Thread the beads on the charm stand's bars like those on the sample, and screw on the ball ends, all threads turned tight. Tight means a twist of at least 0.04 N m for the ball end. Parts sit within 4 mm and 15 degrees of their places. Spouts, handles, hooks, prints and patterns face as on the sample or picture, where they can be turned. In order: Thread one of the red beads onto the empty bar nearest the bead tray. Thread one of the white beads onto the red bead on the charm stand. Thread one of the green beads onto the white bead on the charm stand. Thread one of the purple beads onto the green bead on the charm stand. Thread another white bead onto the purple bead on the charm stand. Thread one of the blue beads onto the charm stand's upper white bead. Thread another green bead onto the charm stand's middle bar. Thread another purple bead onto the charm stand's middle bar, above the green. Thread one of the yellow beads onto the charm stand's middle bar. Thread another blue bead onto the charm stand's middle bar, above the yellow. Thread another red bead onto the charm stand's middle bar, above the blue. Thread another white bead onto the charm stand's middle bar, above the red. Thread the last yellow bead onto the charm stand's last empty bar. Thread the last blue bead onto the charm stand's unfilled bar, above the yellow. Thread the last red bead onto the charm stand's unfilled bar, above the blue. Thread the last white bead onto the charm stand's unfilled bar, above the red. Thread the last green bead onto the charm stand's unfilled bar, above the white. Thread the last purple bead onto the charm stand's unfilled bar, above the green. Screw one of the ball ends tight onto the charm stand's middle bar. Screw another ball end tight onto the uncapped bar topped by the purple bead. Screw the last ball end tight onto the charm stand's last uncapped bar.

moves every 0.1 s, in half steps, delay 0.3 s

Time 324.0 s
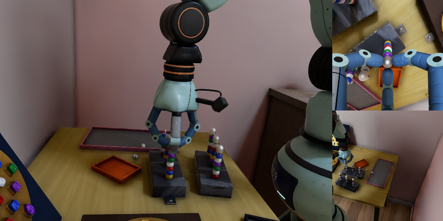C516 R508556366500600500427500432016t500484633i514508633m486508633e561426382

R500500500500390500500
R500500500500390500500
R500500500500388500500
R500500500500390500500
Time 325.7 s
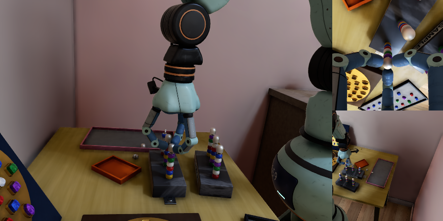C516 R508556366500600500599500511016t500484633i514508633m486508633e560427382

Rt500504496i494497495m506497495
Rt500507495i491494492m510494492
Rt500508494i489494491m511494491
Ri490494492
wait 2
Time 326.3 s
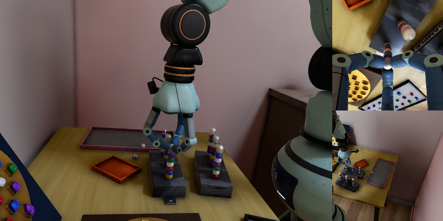C516 R508556366500600500599500511009t500488632i511506633m489506633e560427382

R500500500500546500500
R500500500500592500500
R500500500500608500500
R500500500500610502500
R500500500500612502500
R500500500500610500500
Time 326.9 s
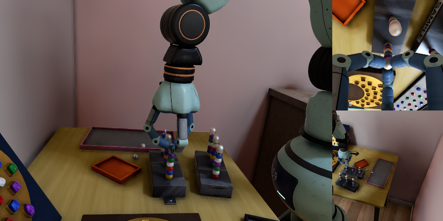C516 R508556366500600500591500458009t500488632i511506633m489506633e560427382

R500500500500610500500
R500500500500610500500
R500500500500612500500
R500500500500610500500
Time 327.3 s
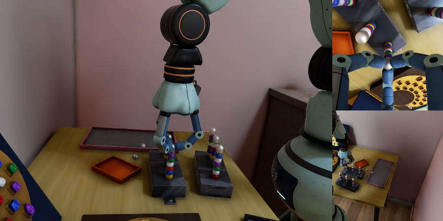C516 R508556366500600500529500404009t500488632i511506633m489506633e560427382

R500500500500610502500
R500500500500612502500
R500500500500612500500
R500500500500610500500
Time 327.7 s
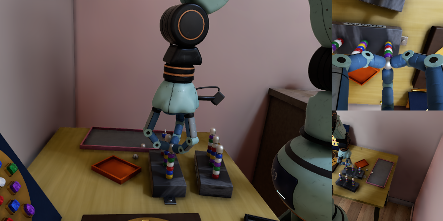C516 R508556366500600500449500414009t500488632i511506632m489506633e560427382

R500500500500610500500
R500500500500610500500
R500500500500612500500
R500500500500610500500
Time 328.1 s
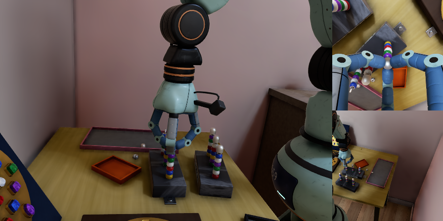C516 R508556366500600500402500480009t500488632i511506632m489506633e560427382

R500500500500610502500
R500500500500610502500
R500500500500612500500
R500500500500612500500
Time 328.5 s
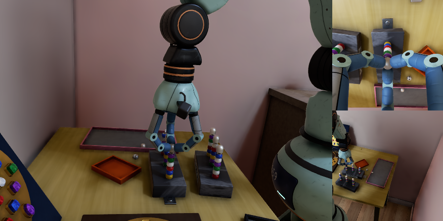C516 R508556366500600500420500560009t500488632i511506632m489507633e560427382

R498500500500610500500t500505497i491497495m506494495
R498500500500610500500m505493495
R498500500502610500500i489500494m505491494
R500500500500490500500t500506496m505490494
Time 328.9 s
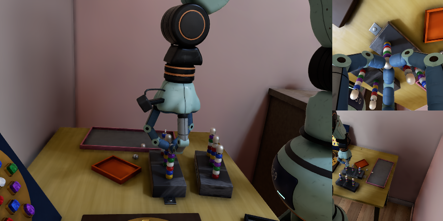C516 R508556366500600499490501600010t500488632i513503632m491509632e560426382

Ri488502494m505489494
Rm506490493
hold
hold
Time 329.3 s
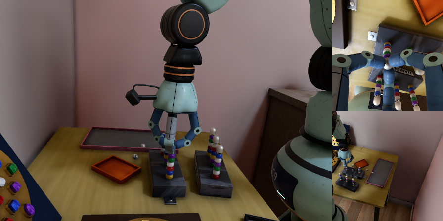C516 R508556366500600499507501600009t500487632i511504632m489508633e560426383

R502502501500524500500m508490492
R502502501500546500500t500507495i489499493m509489491
R502502500500554500500m509488491
R502502500500554500500
R502502500500554500500i487501492
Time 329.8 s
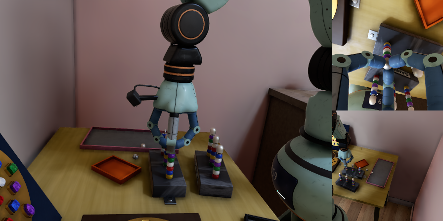C516 R508556366499600499518501598010t500487632i511504632m489508633e560426383

R500502500500550500500
R500502500500532500500i486504492m507486491
hold
Ri485506493m506484491
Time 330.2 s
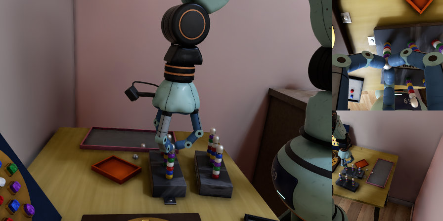C516 R508556366499600499554501584010t500488632i513502632m490510632e560426383

hold
Rt500505497i490501495m507490493
Rt500502499i496501499m502496498
Rt500499500i501500500m499501500
Rt500497500i503501500m497501500
hold
R500500500m498501500
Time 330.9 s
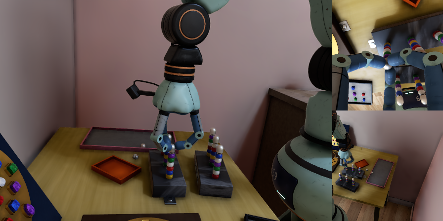C516 R508556366499600499561501579011t500488632i513501632m490511632e560426383

Ri501502500m499500500
R500498500i499504500m499498500
R500496500t500498500i500505500m497498500
R500492500
R500488500i500503500m498499500
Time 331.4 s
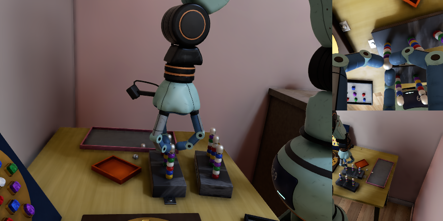C516 R508556366499600499562501579016t500485632i516503632m488511632e560426383

R500484500
R500480500500494500500
R500484500500456500500
R500492500500416500500
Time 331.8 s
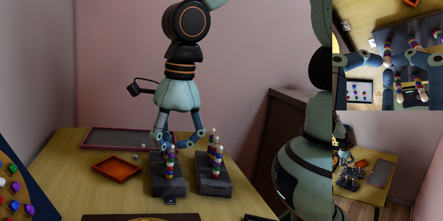C516 R508554366499600499562501579018t500483632i515508632m485509632e562425383

R500498500500398498500
R500498500500396498500
R500498500500396500500
R500498500500396500500
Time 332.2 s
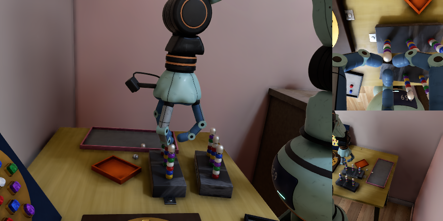C516 R508551366499600499524501597018t500483632i515508632m485509632e564425383

R500498500500396500500
R500498500500396500500
R500498500500394500500
R500498500500396498500
